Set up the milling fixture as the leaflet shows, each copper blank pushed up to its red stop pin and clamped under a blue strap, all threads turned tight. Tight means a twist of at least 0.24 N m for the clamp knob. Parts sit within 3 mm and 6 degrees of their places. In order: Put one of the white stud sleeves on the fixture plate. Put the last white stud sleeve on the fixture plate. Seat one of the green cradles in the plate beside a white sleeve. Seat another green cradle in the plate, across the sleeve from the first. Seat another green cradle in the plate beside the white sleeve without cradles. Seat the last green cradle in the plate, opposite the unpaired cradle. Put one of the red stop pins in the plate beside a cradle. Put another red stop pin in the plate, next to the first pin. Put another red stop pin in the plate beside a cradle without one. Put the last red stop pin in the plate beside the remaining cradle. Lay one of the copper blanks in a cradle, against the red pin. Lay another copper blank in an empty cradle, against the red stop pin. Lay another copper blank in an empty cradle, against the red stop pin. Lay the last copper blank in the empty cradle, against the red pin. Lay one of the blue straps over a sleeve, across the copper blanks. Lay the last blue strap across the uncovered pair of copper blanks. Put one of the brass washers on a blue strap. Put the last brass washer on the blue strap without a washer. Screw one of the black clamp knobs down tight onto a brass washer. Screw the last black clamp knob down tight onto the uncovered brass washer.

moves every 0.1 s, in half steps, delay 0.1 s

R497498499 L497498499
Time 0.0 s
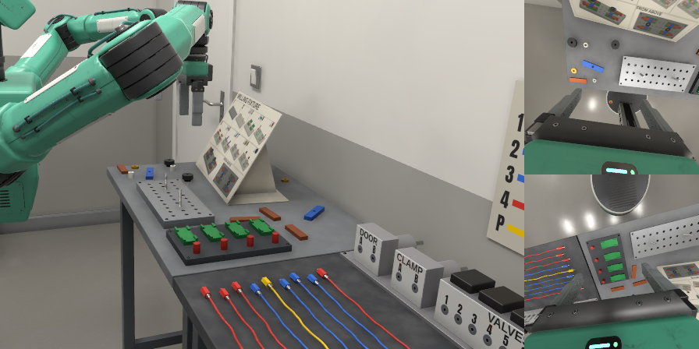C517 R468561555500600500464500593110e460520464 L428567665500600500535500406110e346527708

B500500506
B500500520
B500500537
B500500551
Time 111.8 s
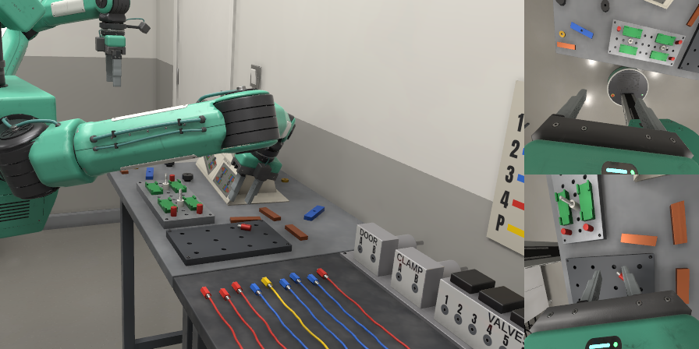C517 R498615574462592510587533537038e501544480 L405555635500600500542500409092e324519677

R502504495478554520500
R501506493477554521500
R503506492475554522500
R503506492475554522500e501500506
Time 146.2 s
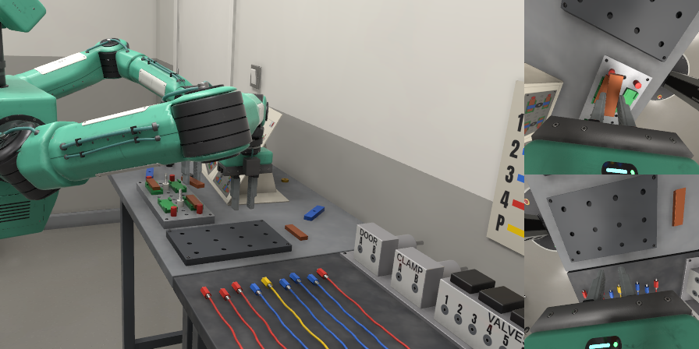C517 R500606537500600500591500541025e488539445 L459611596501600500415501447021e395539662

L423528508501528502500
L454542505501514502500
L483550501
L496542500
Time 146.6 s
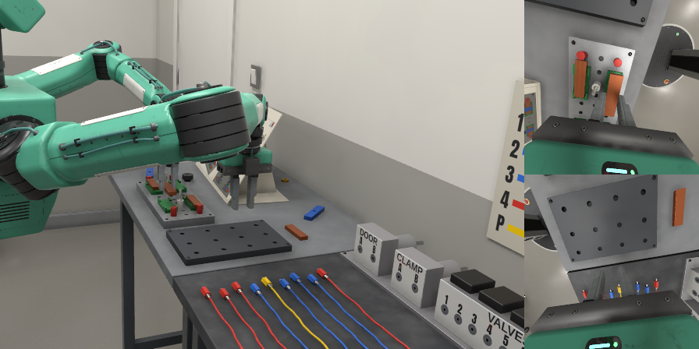C517 R500605537500600500591500541025e488539445 L449620597500600500409500458021e391544667

L497526499
L496510500
hold
hold
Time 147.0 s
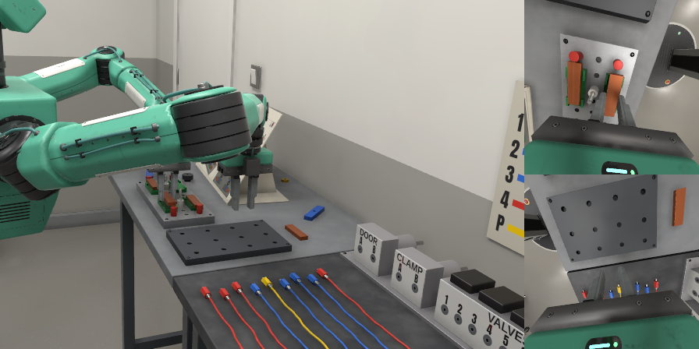C517 R500606537500600500591500541025e488539445 L449624597500600500409500458021e392546667

L498498501
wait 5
L497498499499502498500
L498502496
L500506496
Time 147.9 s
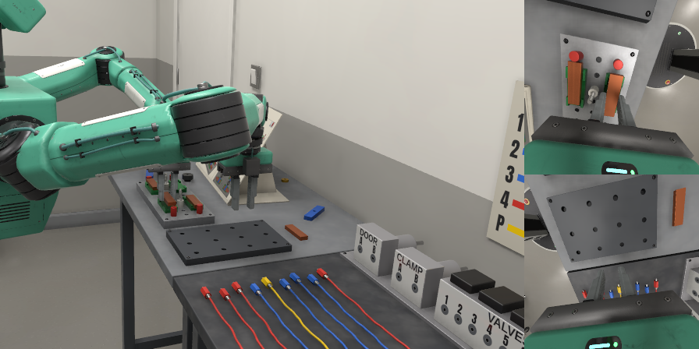C517 R500606537500600500591500541025e488539445 L449624597500600500409500459021e392546667

L499508498e507502495
L498508501
L496506502
L497504499
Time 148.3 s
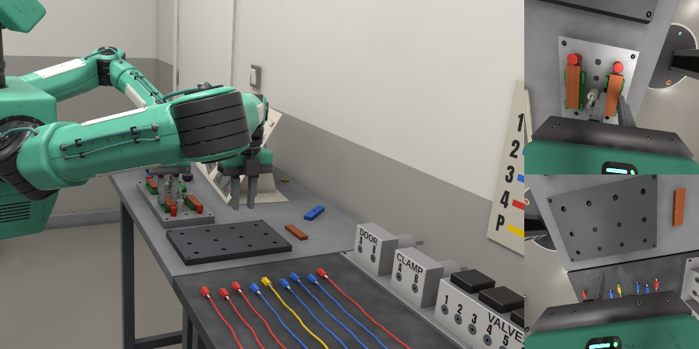C517 R500606537500600500591500541025e488539445 L449626597500600500409500459021e392547667

L498500496
L498498496
L498498496
L497498499
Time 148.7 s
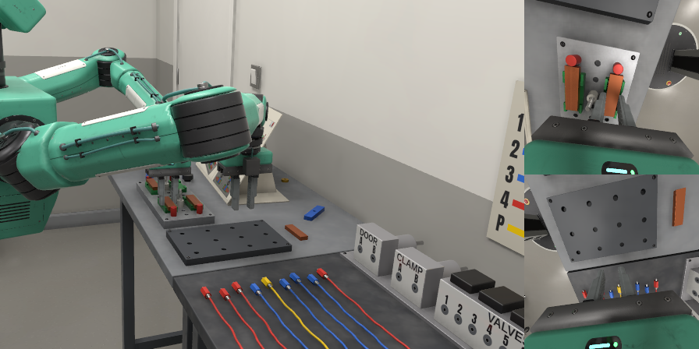C517 R500606537500600500591500541025e488539445 L450627596500600500409500459021e393547666

hold
hold
L497498499500500500510
L497498499500500500507
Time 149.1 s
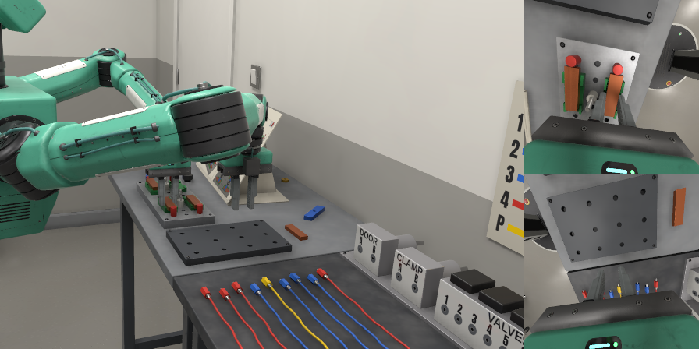C517 R500606537500600500591500541025e488539445 L450627596500600500409500459030e393547666

hold
L496498502
hold
hold
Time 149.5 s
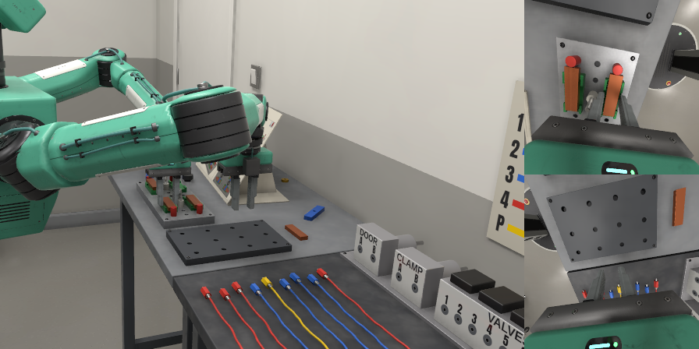C517 R500606537500600500591500541025e488539445 L450627596500600500409500459028e393547666

hold
L498472501
L498442501
L498422501e488462497
L497418499e487458495
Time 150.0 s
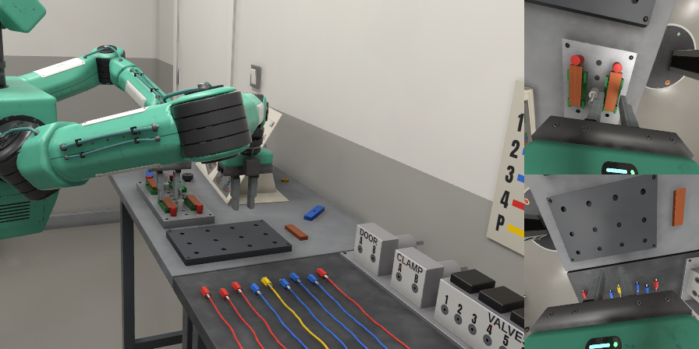C517 R500606537500600500591500541025e488539445 L450619596500600500409500459028e391542666

L497428499e488466497
L498446501e492478497
L498470501e497490497
Le500500500
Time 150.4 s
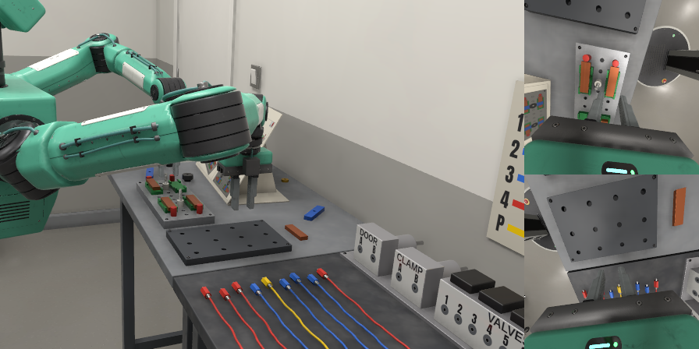C517 R500606537500600500591500541025e488539445 L450605596500600500409500459028e389536665

hold
hold
B500499500
B504492500
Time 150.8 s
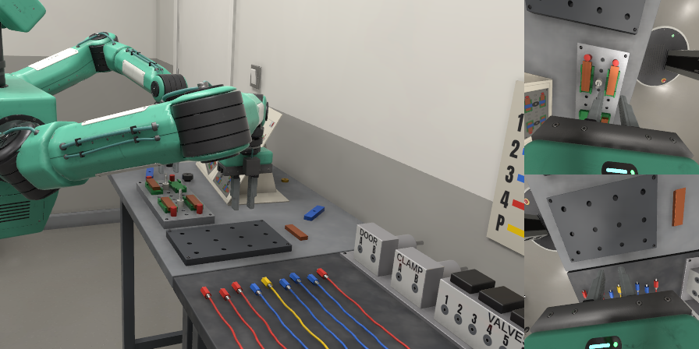C517 R500606537500600500591500541025e488539445 L450604596500600500409500459028e389536665

B511479500
B517466500
B521457500
B523454500
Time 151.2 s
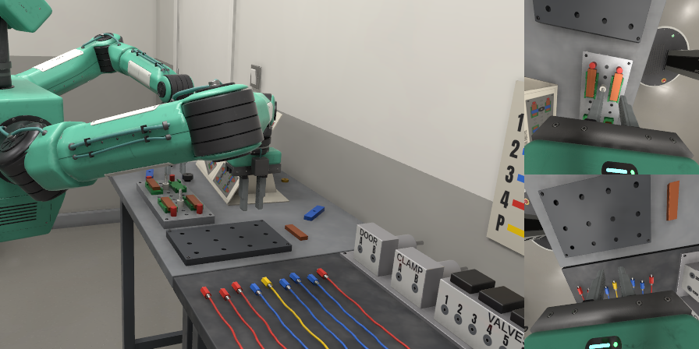C517 R508605533500600499591500541025e497539441 L457604593501600500409500459028e397536661

B521457500
B516466500
B510479500
hold
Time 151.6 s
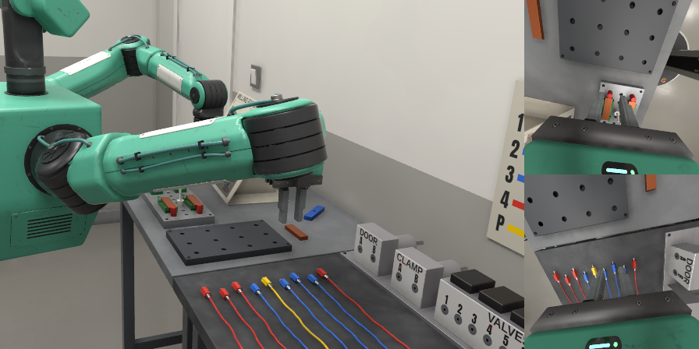C517 R529606522499600500591501541025e516539431 L478605581500600500409500459028e416536651

hold
hold
hold
hold
